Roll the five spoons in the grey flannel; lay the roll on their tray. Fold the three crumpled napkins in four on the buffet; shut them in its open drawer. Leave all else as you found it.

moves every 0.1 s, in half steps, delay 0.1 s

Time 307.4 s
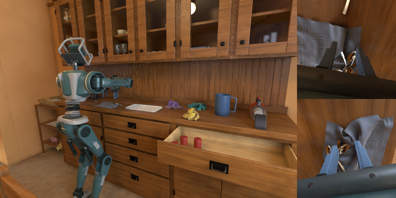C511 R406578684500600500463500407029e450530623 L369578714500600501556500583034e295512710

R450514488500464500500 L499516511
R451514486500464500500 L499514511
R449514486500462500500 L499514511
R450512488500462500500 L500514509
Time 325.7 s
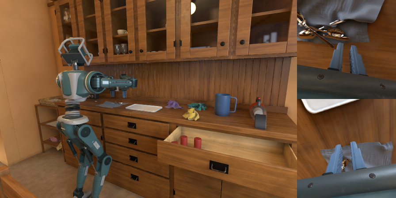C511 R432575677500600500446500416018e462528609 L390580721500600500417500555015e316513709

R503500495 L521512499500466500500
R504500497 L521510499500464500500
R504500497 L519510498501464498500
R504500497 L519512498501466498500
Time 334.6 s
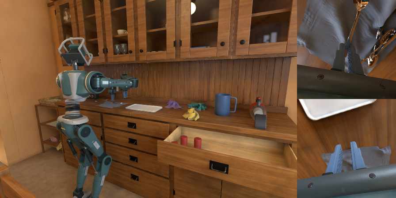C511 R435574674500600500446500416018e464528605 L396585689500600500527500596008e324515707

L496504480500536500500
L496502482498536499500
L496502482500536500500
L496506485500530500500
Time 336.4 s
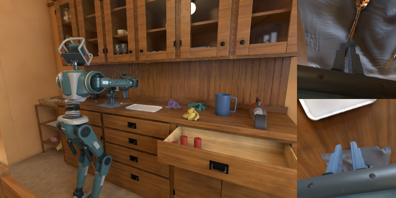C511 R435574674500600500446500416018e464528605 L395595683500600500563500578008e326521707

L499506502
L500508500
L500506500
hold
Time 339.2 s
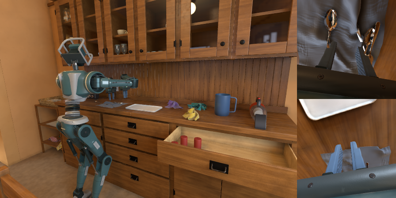C511 R435574674500600500446500416018e464528605 L390583703500600500561500580040e317516709

L487488552500498500500
L491490540
L495494529
L495496518500498500500
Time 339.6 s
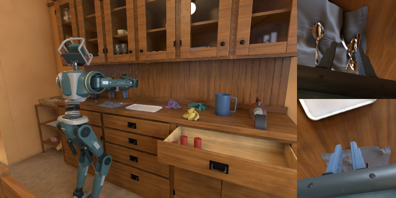C511 R435574674500600500446500416018e464528605 L388581714500600500560500580040e313516710

hold
L499500502
hold
hold
L505502498502500501497
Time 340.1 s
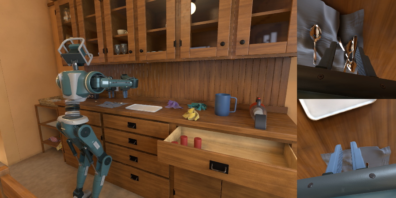C511 R435574674500600500446500416018e464528605 L387581715500600500559500581040e313516710

L512504495502500501497e513494497
L519506489500500500497
L527506487
L536510482500500500497
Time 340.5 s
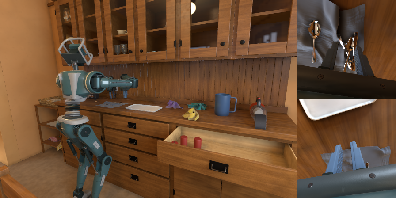C511 R435574674500600500446500416018e464528605 L390582714500600500559500581034e315515709

L546512476
L555514472501500498497
L560516470
L561516468500500500497e563508478
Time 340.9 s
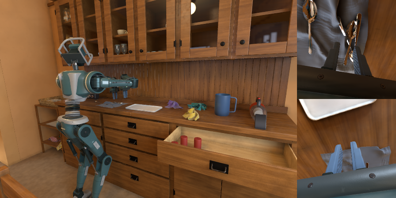C511 R435574674500600500446500416018e464528605 L401584709500600500559500581028e325517707

L556514470e559504476
L548512475500500500497
L539512480
L527512487501500498497
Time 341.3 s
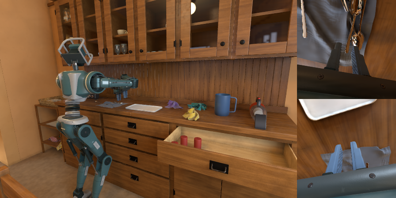C511 R435575674500600500446500416018e464528605 L412587702500600500559500581022e337519702

L517516493
L508520497500500500497
L503522499
L500518500
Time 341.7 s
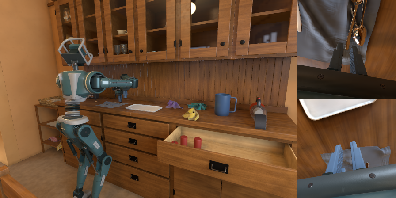C511 R435574674500600500446500416018e464528605 L415591701500600500559500581016e341522700

L500514500
hold
hold
hold
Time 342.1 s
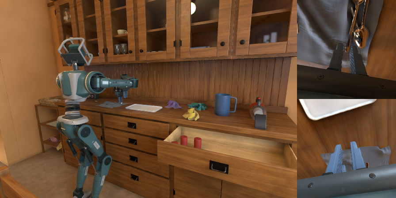C511 R435574674500600500446500416018e464528605 L415594701500600500559500581016e342524699

L500502500500498500500
L502504501500496500500
L504508500500494500500
L504510500500492500500
L504510500
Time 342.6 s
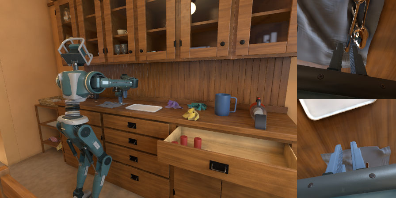C511 R435574674500600500446500416018e464528605 L416595701500600500557500582016e342524699

L502508501
L500508500
L500508500
L500506500
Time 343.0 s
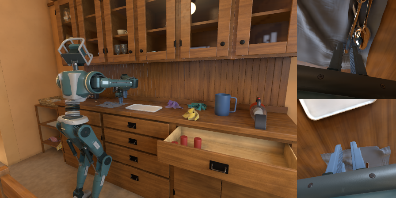C511 R435574674500600500446500416018e464528605 L416596701500600500555500583016e343525699

hold
hold
hold
L500500500500500500497
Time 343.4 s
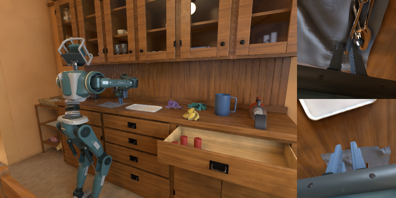C511 R435574674500600500446500416018e464528605 L416597701500600500555500583016e343526699

hold
L500500500500500500497
hold
L500500500500500500497
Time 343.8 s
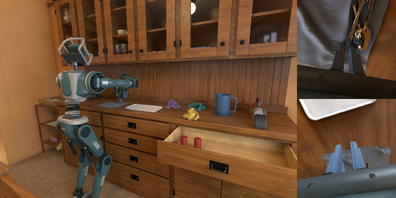C511 R435574674500600500446500416018e464528605 L416597701500600500555500583010e343526699

hold
L500506500500500500497
L500506500
hold
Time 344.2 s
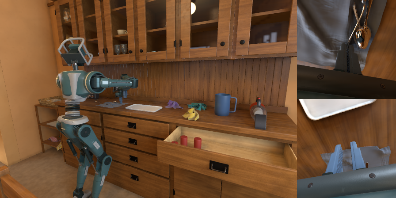C511 R435574674500600500446500416018e464528605 L417596701501600501555499583002e343525699

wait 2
L498510499499500502506
hold
L497510496
L496506496
L495504493
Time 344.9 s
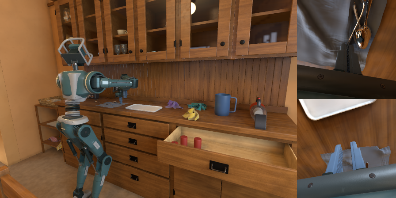C511 R435574674500600500446500416018e464528605 L417596701500600501555499584002e343525699

L495498493500500500490
L493492492
hold
L499498497
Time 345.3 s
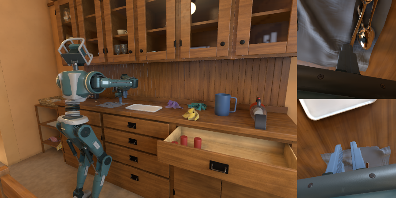C511 R435574674500600500446500416018e464528605 L415596699500600501555499583000e342525699

hold
L500500500
hold
hold
L500500500500500500519
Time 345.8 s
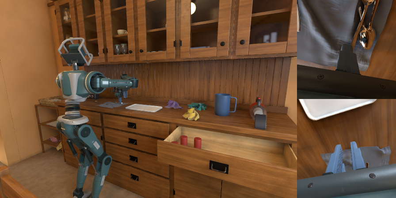C511 R435574674500600500446500416018e464528605 L415595699500600501555499583000e341524700

L502500501
L503498504500502500500
L504496504
L507494504500502500500
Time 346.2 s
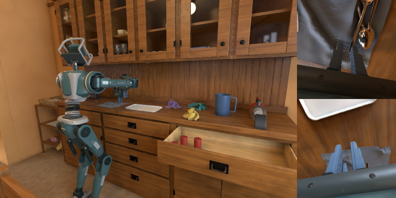C511 R435574674500600500446500416018e464528605 L415595700500600501556499583019e342524699

L507494504498504499500
L504494504
L503500504499502502500
L503504504
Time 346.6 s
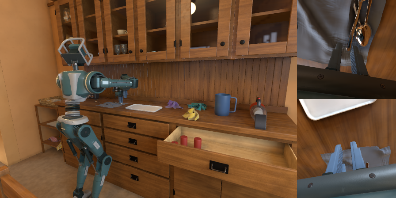C511 R435574674500600500446500416018e464528605 L417594700500600500557500582019e342524699

L502510501
L500512500
L497512501
L497510501
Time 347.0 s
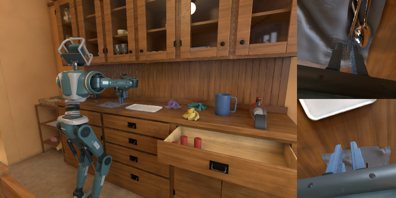C511 R435574674500600500446500416018e464528605 L417596701500600500558500582019e344525698

L495508502
L491504500
L488500501
L488498501
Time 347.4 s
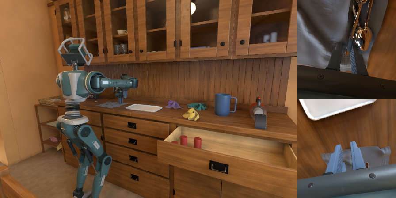C511 R435574674500600500446500416018e464528605 L416597701500600500558500582019e342526699

L488500501
L490500502
L488500505
L488500505
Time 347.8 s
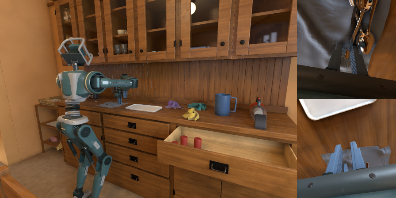C511 R435574674500600500446500416018e464528605 L413597701500600500558500582019e340526700

L490500506
L491500504
L491500504
L491500504
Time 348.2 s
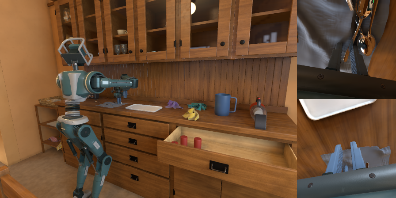C511 R435574674500600500446500416018e464528605 L411597702500600500558500582019e338526702

hold
hold
hold
L502498501
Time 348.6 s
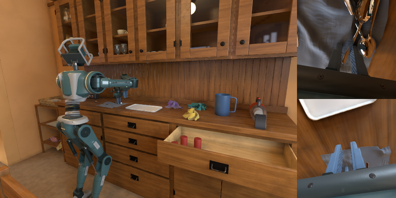C511 R435574674500600500446500416018e464528605 L410597703500600500558500582019e337526702

L502498501500500500497
L502498501
L502500501500500500497
hold
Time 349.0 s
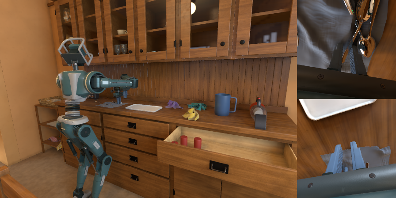C511 R435574674500600500446500416018e464528605 L410597703500600500558500582016e337526702

L500500500500500500497
hold
L500500500500500500497
hold
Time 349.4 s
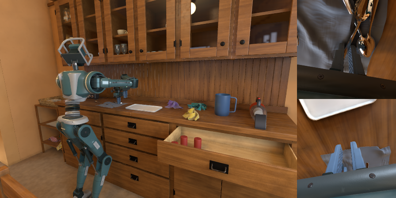C511 R435574674500600500446500416018e464528605 L410597703500600500558500582010e337526702

hold
hold
L500500500500500500497
L498498499
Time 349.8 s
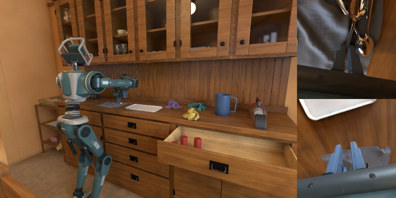C511 R435574674500600500446500416018e464528605 L410597703500600500558500582008e337526702

L497496496
L496494496
L495492493
L494490490
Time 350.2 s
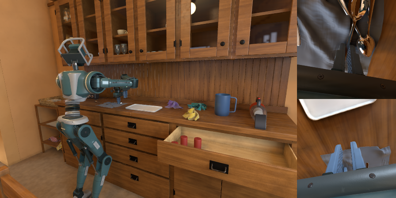C511 R435574674500600500446500416018e464528605 L410596703500600500558500582007e336525702

L492490489
L492488489
L492484489e491482504
L491482487
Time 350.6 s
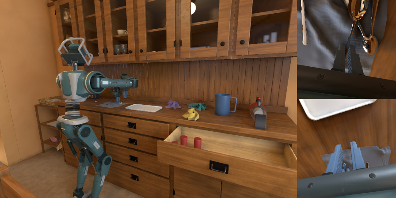C511 R435574674500600500446500416018e464528605 L408594700500600500558500582007e335524703

L491480487
L490482488
L493486492
L498492495
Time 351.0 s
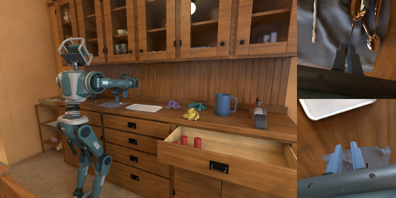C511 R435574674500600500446500416018e464528605 L406590698500600500558500582007e333520704

hold
hold
hold
L495500497
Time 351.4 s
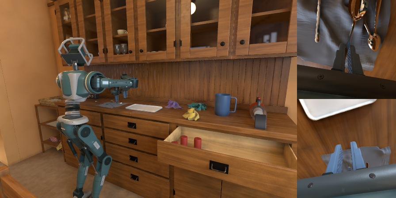C511 R435574674500600500446500416018e464528605 L406589697500600500558500582007e332520704

L488502492
L482502487
L473502482
L464502478
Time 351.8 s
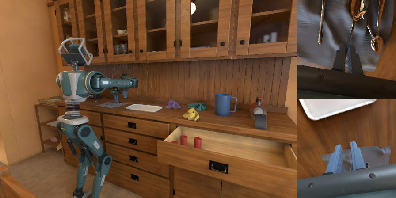C511 R435574674500600500446500416018e464528605 L404589695500600500558500582007e331520705

L458504472
L459504470
L463504475
L475506483e479494505
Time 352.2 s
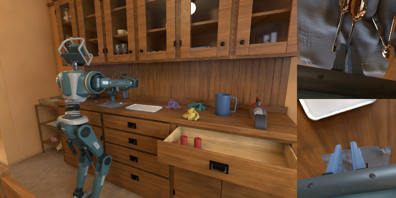C511 R435574674500600500446500416018e464528605 L395590690500600500558500582007e324520707

L483508489500500500500
L493510496
L498514499
L500516500
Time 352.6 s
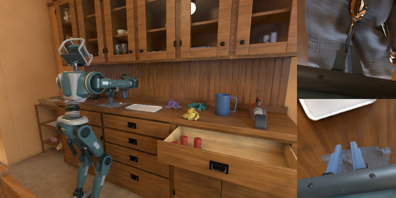C511 R435574674500600500446500416018e464529605 L391591687500600500558500582007e321519708

L500512500
hold
L501502498
hold
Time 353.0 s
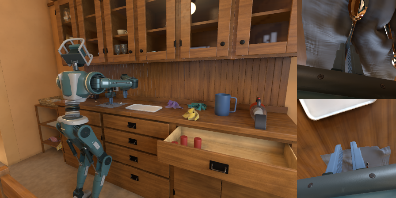C511 R435574674500600500446500416018e464529605 L391594687500600500558500582007e321521708

L500500500
hold
L500502500
L500504500
L500506500
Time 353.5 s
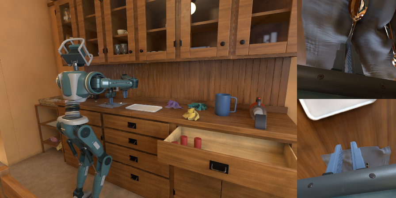C511 R435574674500600500446500416018e464529605 L391594687500600500558500582007e321521708

L500506500
L500508500
L502506501
L500500500
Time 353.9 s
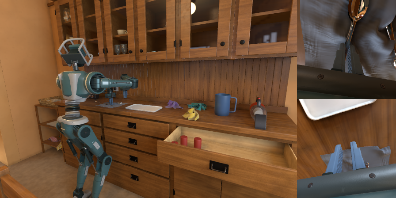C511 R435574674500600500446500416018e464529605 L391595687500600500558500582007e322522708

hold
hold
hold
hold
hold
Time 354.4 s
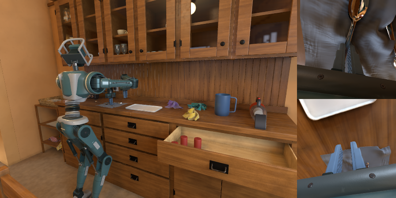C511 R435574674500600500446500416018e464529605 L391595687500600500558500582007e322522708

hold
L500498500500500500509
hold
hold
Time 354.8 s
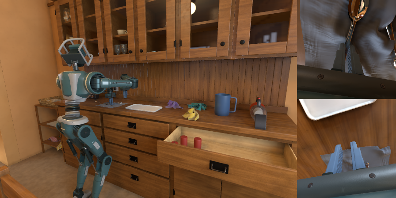C511 R435574674500600500446500416018e464529605 L391595687500600500558500582007e322522708

hold
hold
hold
hold
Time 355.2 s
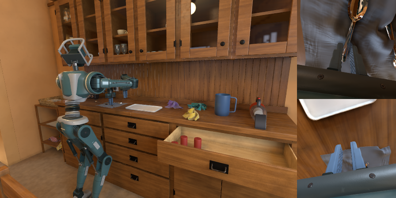C511 R435574674500600500446500416018e464529605 L391595687500600500558500582016e322522708

hold
R496500503500500500540 L500496500
R492500507500500500540 L500488500
R487502513500500500539 L500480500
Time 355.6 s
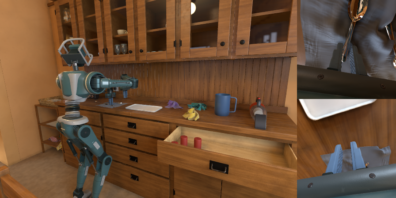C511 R435574674500600500446500416021e464529606 L391595687500600500558500582016e322521708

R483502516 L500474500
R479502519 L500470500
R479502519 L501468503500500500540
R482502518500498500500 L499476511500498500540
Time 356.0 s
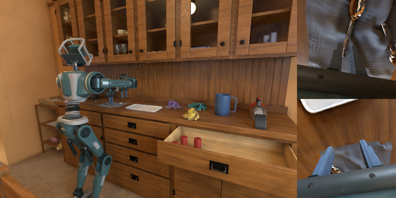C511 R431575677500600500446500416057e461529609 L391590687500600500558500582016e321519708

R486502520500496500500 L495486522500494500540
R483504525500494500500 L493490537500490500500
R480506530500494500500 L492488547500486500500
R476508535500492500500 L490486560500482500500
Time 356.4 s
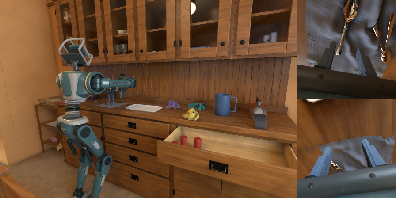C511 R427575682500600500448500414060e458529614 L391586692500600500554500584046e318517709

R471508539500490500500 L488486568500480500500
R471508539500490500500 L489488566500482500500
R475506537501492498500 L490490560500484500500e488490501
R481506529503492499500 L493490550500486500500
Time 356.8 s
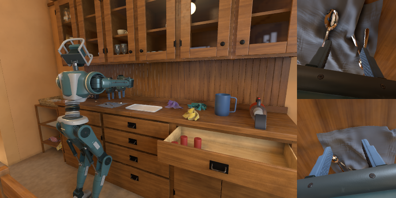C511 R422577690500600499454499411060e452529622 L388583705500600500542500591059e314517709

R487504522502494501500 L495492538500488500500
R489502517 L496494525500492500500
R492502512500498500500 L498496517500496500500
L498498508
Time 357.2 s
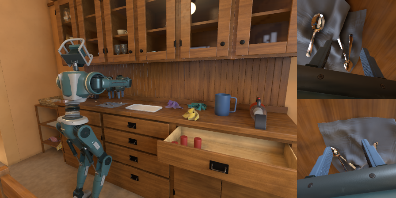C511 R418578695500600500458500409060e447529626 L387581714500600499534500594059e313516709

hold
hold
hold
R504502502500500500460 L497502505500502500497
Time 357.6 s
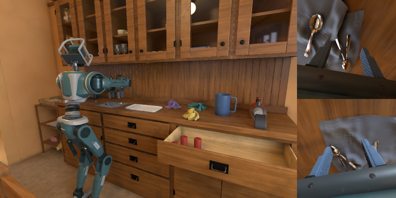C511 R418578696500600500459500409060e446529627 L387581715500600499534500594059e313516710

R511506505500502500460 L494504508500504500497
R518510509500504500460 L487506513500508500497
R525514513500504500462 L481508520502514501500
R536520518500506500500 L475512528502518501497
